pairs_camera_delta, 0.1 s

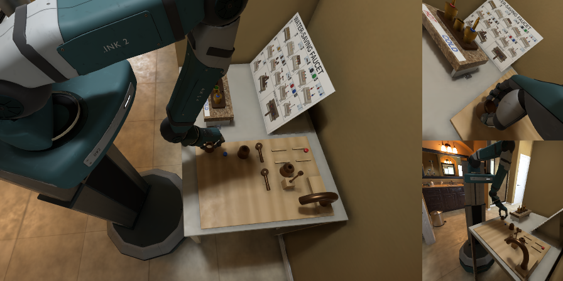R -7 18 795, -2 46 89, 94 -29 18, 27, tips 15 26 124, 24 68 126, 6 68 125. Base. Camera 772, 2 -47 -88

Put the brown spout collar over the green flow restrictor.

position x=+2 y=-31 z=-29 rotation rx=+0.1 ry=-1.0 rz=-1.8 grip=-15 thumb thumb_x=+2 thumb_y=+14 thumb_z=-3 index index_x=-1 index_y=-8 index_z=-2 middle middle_x=+1 middle_y=-5 middle_z=-1 | base forward=+0 left=+0 turn_left=+0.0
